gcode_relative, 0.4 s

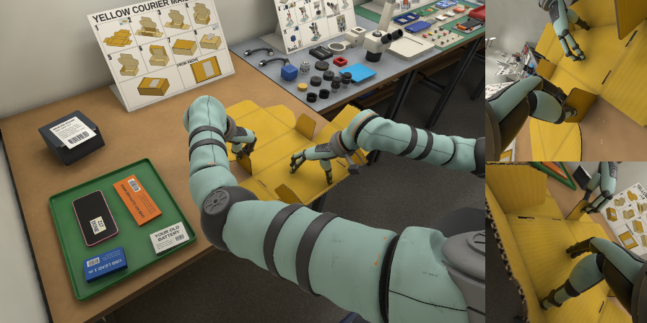R 473 -11 14, -2 1 -100, 86 50 -1, 81, tips 11 -9 103, 18 90 104, 3 89 104. L 607 118 52, 18 -3 -98, 11 99 -1, 0, tips 14 -34 104, 18 -44 105, 3 -42 104. Base. Camera 117 458 647, 57 -40 -72, -57 -82 0

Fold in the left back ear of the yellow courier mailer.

T1 G91 G1 X-0.5 Y0.1 Z-0.1 A-0.2 B0.1 C0.0 S80.4
T1 M100 (thumb) 1.2 -0.3 -0.3
T1 M100 (middle) 0.1 0.5 1.0
T2 G91 G1 X-7.1 Y-7.7 Z6.9 A-7.9 B3.9 C14.8 S0.0
T2 M100 (thumb) -0.9 28.9 15.7
T2 M100 (index) 2.6 -18.1 9.3
T2 M100 (middle) -1.4 -8.7 4.1
